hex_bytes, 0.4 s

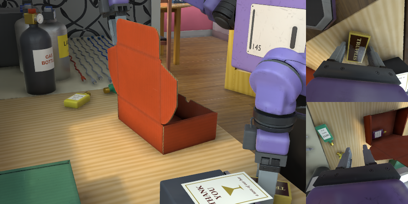R -95 193 1016, 16 95 -26, 49 -31 -82, 36. L 204 370 535, 0 100 0, -28 0 -96, 66. Base. Camera 1119, 0 36 93, 100 0 0

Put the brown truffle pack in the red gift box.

8008008008008008009DD800800800800800800690800800800
